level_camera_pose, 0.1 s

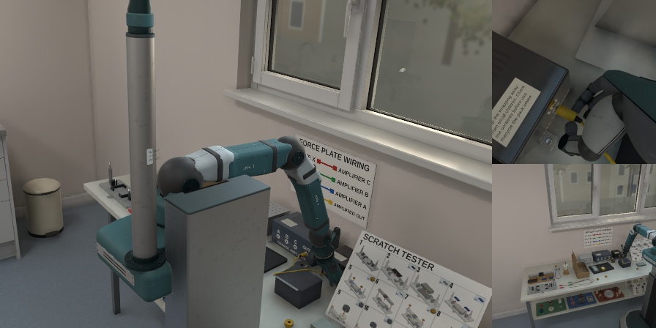R 353 984 1490, -4 72 70, 55 60 -58, 7, tips 16 29 106, 18 60 108, 6 43 69. Base. Camera 1012, 2 36 93, 100 -6 0
R588746623496572570555560442007t500500500i500500500m500500500 B500500500

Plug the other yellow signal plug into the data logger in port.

R588746623496572570555560442006t501499501i501495500m500501505
